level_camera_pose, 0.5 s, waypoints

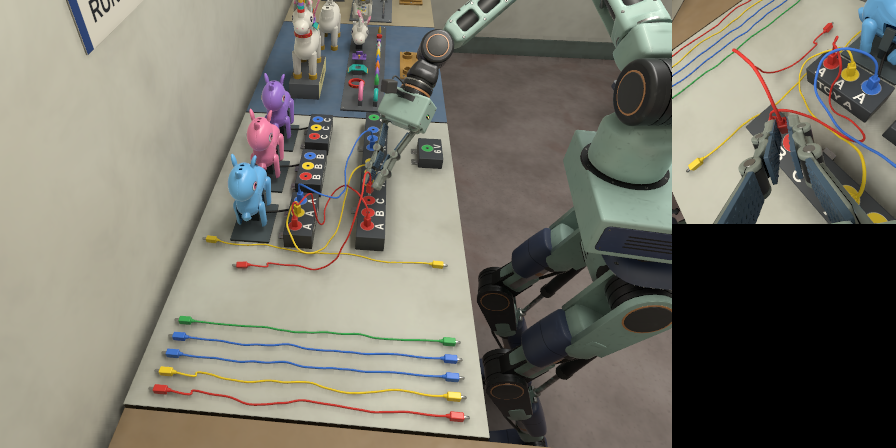R 84 625 775, -42 71 -57, -80 0 59, 11. Base. Camera 749, 0 70 72, 100 -1 0
R521656444458571443420500559011 B500500500

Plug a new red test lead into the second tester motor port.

R521665444457569442420500559000
